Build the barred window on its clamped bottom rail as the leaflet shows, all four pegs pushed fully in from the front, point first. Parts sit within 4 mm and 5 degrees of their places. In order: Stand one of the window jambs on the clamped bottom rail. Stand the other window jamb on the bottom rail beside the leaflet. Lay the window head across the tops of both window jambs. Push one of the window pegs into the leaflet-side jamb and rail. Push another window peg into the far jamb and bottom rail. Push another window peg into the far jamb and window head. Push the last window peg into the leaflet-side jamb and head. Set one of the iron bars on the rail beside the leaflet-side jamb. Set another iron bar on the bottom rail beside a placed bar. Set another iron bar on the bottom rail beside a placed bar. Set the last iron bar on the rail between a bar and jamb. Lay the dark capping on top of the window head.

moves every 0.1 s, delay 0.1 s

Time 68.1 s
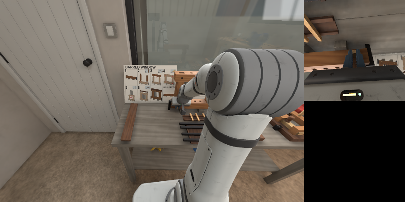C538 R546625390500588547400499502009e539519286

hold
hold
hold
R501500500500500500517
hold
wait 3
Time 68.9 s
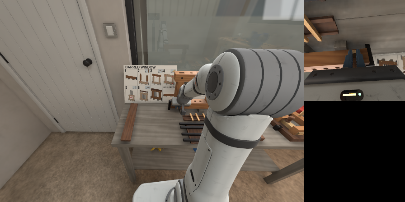C538 R546625390500588548400499502009e539519286

hold
hold
hold
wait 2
R501497492
R503492479
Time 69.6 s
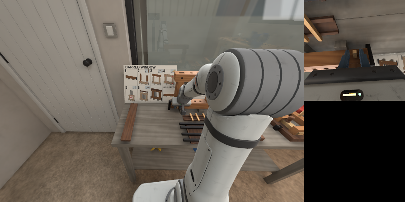C538 R546625390500588548400499502026e539519286

R515488470
R534486470
R549487474500500499500
R554487477
R554487477
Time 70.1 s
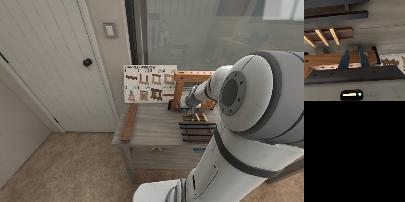C538 R558620378500588548400499502026e538517273

R555487478499500499500
R555488478
R555492479
R545506486
R527526497499501501500
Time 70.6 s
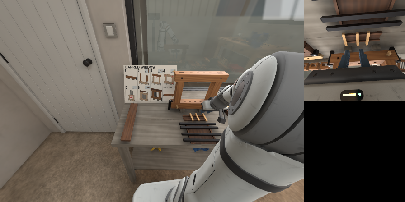C538 R585614367500588548400499501026e539517270

R511532504
R503520503
hold
R500500500
hold
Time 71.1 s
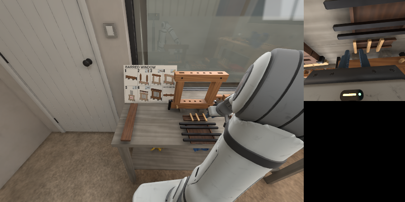C538 R592623367499588548400498502026e546518278

hold
R499514504
R498528507
R498532507
R499523504
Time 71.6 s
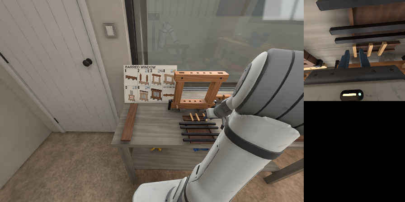C538 R592630368499588548400498502026e548519281

R500511502
R501504501
hold
R500500500500500500474
hold
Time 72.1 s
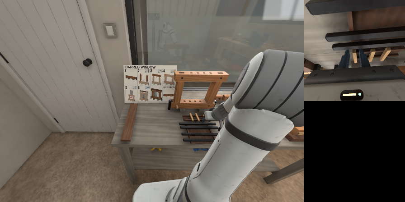C538 R592635369500588548400498502026e551520285

hold
hold
hold
hold
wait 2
R506485498
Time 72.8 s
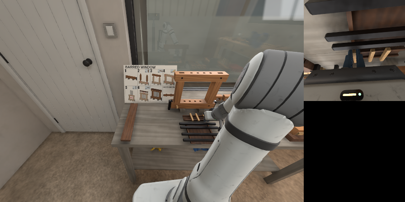C538 R592635369499588548400498502009e551520285

R514473499
R525473505
R530484514
R524492519
R512496519
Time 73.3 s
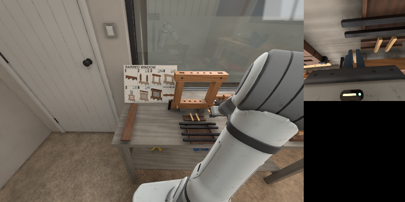C538 R600626372499588548400498502009e552520284

R503499513
hold
hold
hold
R500500501
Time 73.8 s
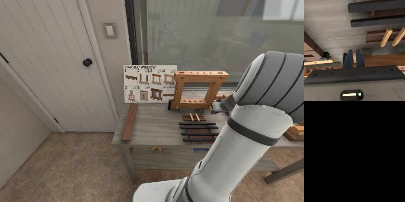C538 R603625377499588548400498502009e555521288

R500500502
R499500504
R499500505
R499500506
R500500506
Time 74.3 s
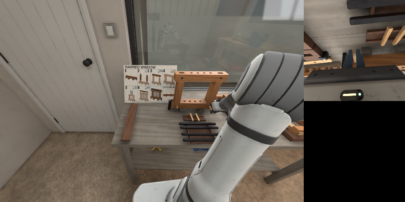C538 R603625379499588548400498502009e555521289

R500500506
R500499506
R500499506
R500500507
R500500506
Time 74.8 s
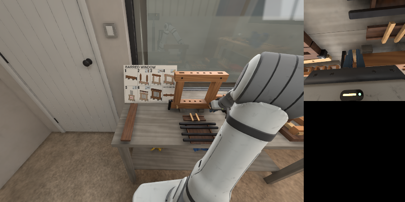C538 R603625382499588547400498502009e556522291

R500500506
R500499506
R500500507
R501500506
R501500506
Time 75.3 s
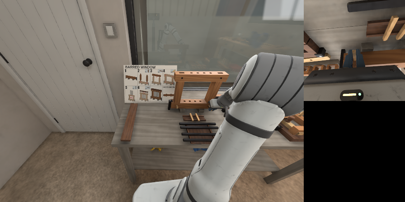C538 R603625385499588547400498502009e557523293

R500499506
R500499506
R500500506
R500500506
R500499506501501500500
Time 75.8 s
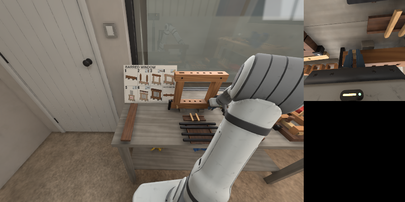C538 R603625388499588547400498502009e557524295

R500499506
R500499506
R501499506
hold
R500500500500500500500
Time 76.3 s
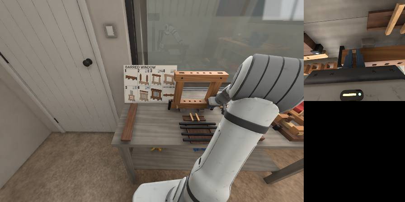C538 R603625390500588547400498503009e558524297

hold
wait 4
R500500501500500500517
R501499501
hold
hold
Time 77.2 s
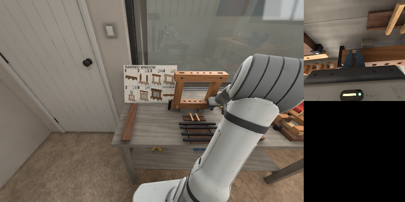C538 R603625390500588547400498503009e558524296

hold
hold
hold
R499498492
R498493479
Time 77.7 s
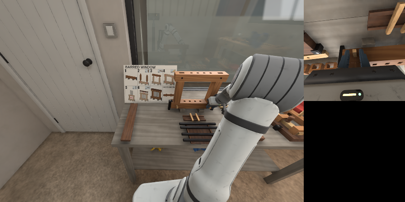C538 R603625390500588547400498503026e558524296

R490487470
R478484468501499499500
R467483469
R462482469
R461485471
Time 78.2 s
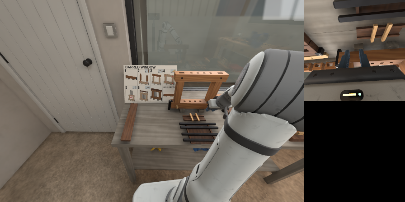C538 R594618375500587549400499502026e549519283

R462491472500500500500
R471506482
R485525495499500501500
R496529504499501502500
R500516503
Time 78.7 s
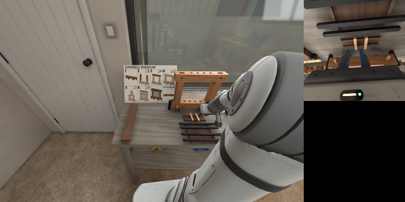C538 R580621367500588548400499502026e539517270

R500502500500500500500
hold
hold
R500502501
R499515504
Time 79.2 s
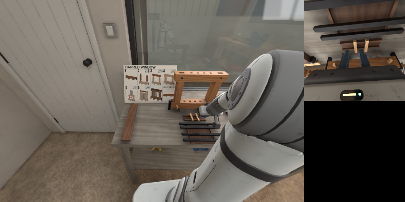C538 R580623367500588548400498503026e541517273

R497528507
R497530507
R499523505
R500512502
hold
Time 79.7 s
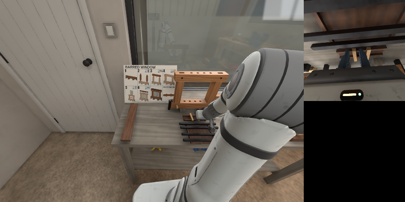C538 R579634370500588548400499503026e545519281

hold
R500499500500500500474
hold
R500500500
hold
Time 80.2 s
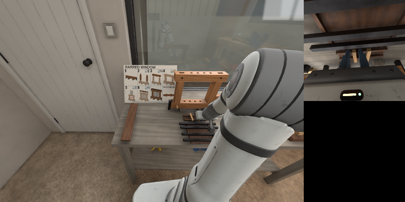C538 R579635370500588548400498503018e546519282

hold
hold
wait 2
R504480497
R508459494
R513447496
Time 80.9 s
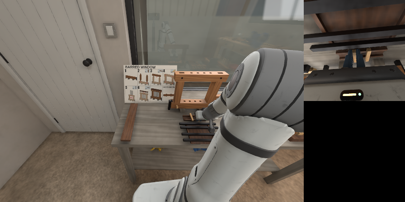C538 R579633369500588548400498503009e545518280

R518450501
R521451504
R521450504
R521450505
R521451505
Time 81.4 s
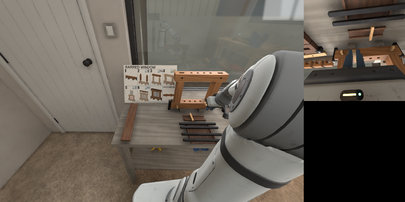C538 R588606370500588548400498502009e540517271

R520451504500499500500
R520450504
R521450504
R520453506
R515465512
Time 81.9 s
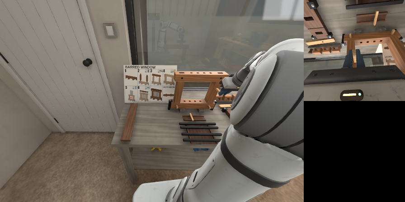C538 R599581372499588548400498501009e541517271

R509480518
R504492514
R501497506
hold
hold
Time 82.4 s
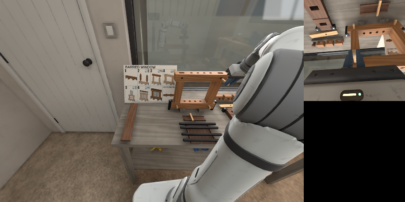C538 R603571377499588548400498501009e545518276

R500501501
R499500503
R499500505
R499500506
R500500506
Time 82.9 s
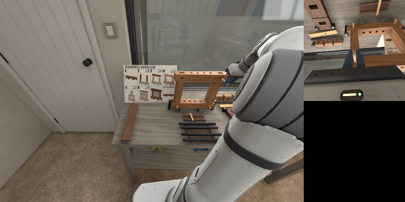C538 R603571379499588548400498501009e545518277

R500500506
R500500506
R500500506
R500500506
R500500506
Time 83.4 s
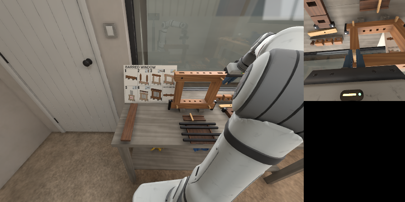C538 R603571382499588548400498502009e546518279

R500500506
R500500506
R500500506
R500500506
R500500507
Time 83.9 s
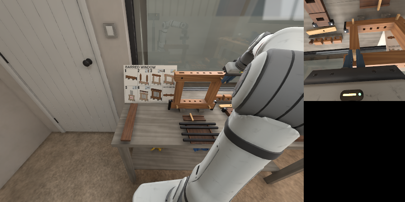C538 R603571385499588548400498502009e548519281

R500500507
R500500506
R500500506
R500500506
R500500506
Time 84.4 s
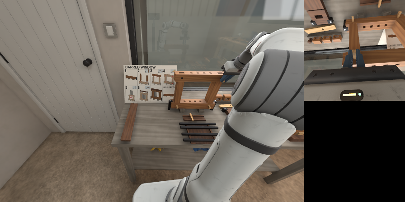C538 R603571388499588548400498501009e549519283

R500500506
R500500507
R500500507
R500500506
R500500504501500500500
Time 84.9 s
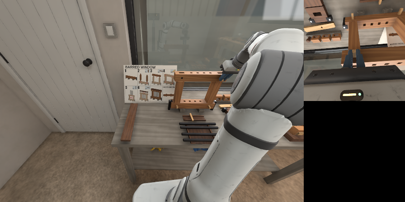C538 R603571391499588548400498501009e550520286

hold
hold
R500500502500500500517
hold
hold
R500500500
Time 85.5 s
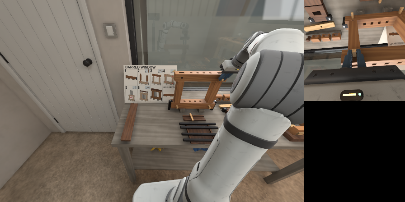C538 R603571392499588548400498501017e551520286

hold
hold
R500498495
R499495482
R494496469
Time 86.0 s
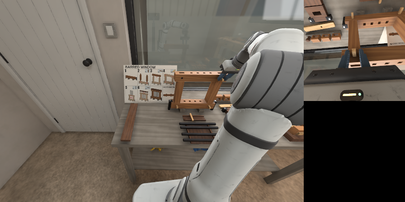C538 R603571391499588548400498501026e550520286

R485506461
R477516459
R473522459
R472526462500500499500
R471531468
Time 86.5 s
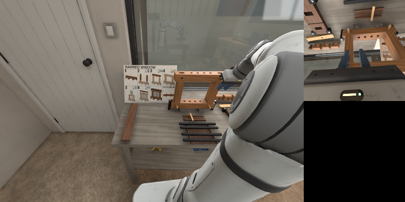C538 R594576371499587549400498502026e539517270

R470536475
R470541485
R470544494
R472546502
R474546506500499500500
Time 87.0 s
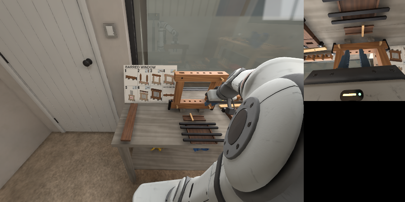C538 R579596362500587549400499502026e531517258

R477547509
R483547509500500500500
R491545510499501501500
R497537508
R499521504
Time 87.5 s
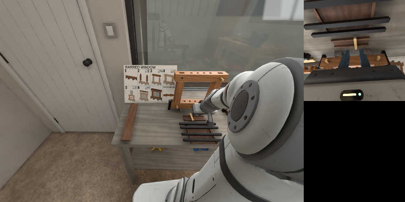C538 R570620366500588548400499502026e536517265

hold
R500499500
hold
R500505502
R498519505
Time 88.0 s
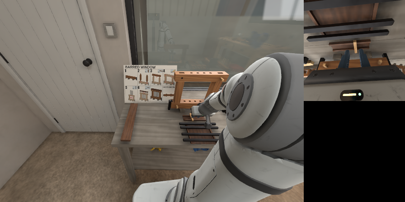C538 R570623367500588548400499502026e538517270

R498530507500501501500
R499529507
R500519503
R500509501
hold
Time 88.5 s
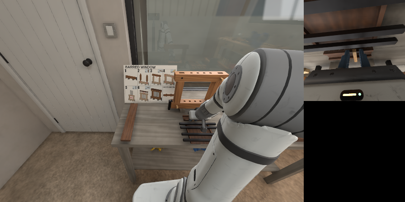C538 R569635370500588548400498503026e542518279

hold
R500499500500500500474
hold
hold
hold
hold
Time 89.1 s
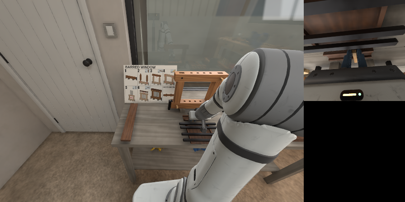C538 R569635370500588548400498503011e542518280

hold
hold
hold
R496479497
R492459495
R486448496
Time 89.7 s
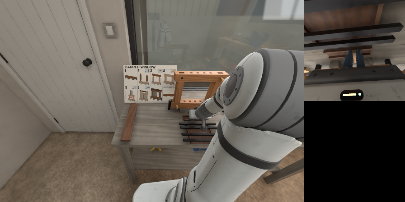C538 R568630369500588548400498503009e541518277

R482451502500499500500
R480451505
R479450505
R480450505
R480450505
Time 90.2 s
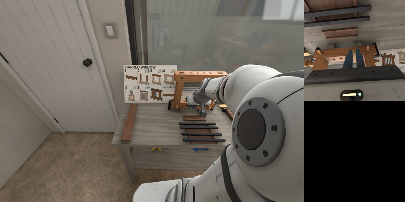C538 R559604370500588548400499502009e534517260

R479450505
R479451505
R479451505
R481453506
R486465512
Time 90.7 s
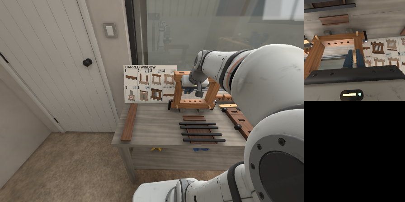C538 R549579372500588548400499502009e534518252

R492480518
R496492515
hold
R500499501
hold
